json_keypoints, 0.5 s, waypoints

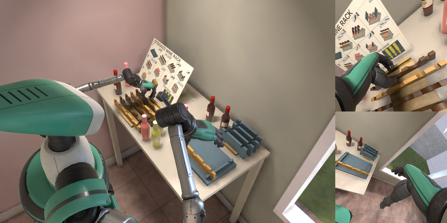R 396 -153 437, 0 0 -100, 100 0 0, 96, tips 15 -12 123, 21 106 124, 4 106 125, -13 107 122, -28 104 102. L 474 500 81, -1 0 -100, -98 -21 1, 26, tips 15 -27 125, 24 -68 125, 6 -67 125, -10 -40 66, -22 -39 59. Base. Camera 87 -576 1093, 31 64 -70, 91 -42 1
{"right": {"points": [395.9, -153.3, 557.4, 338.4, -152.7, 437.1, 454.4, -152.8, 437.6], "thumb": [14.9, -12.1, 123.1], "index": [21.1, 105.7, 124.2], "middle": [3.9, 106.3, 125.3], "ring": [-12.5, 106.7, 121.6], "little": [-28.2, 104.4, 102.2]}, "left": {"points": [474.7, 499.3, 201.5, 451.5, 494.9, 81.6, 496.3, 504.3, 81.3], "thumb": [15.0, -26.8, 124.6], "index": [24.0, -68.0, 125.1], "middle": [6.3, -67.1, 125.4], "ring": [-10.1, -40.4, 65.8], "little": [-21.5, -39.0, 59.1]}, "base": [0.0, 0.0, 0.000]}

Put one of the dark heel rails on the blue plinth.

{"right": {"points": [396.0, -153.3, 557.3, 338.5, -152.7, 437.1, 454.5, -152.8, 437.5], "thumb": [14.9, -12.0, 123.1]}, "left": {"points": [476.2, 498.4, 154.3, 458.1, 495.0, 34.4, 492.9, 502.3, 34.2], "thumb": [15.5, -33.8, 123.6], "index": [23.4, -63.0, 125.1], "middle": [6.3, -62.2, 124.9], "ring": [-10.1, -40.4, 66.0], "little": [-21.2, -39.0, 59.1]}}
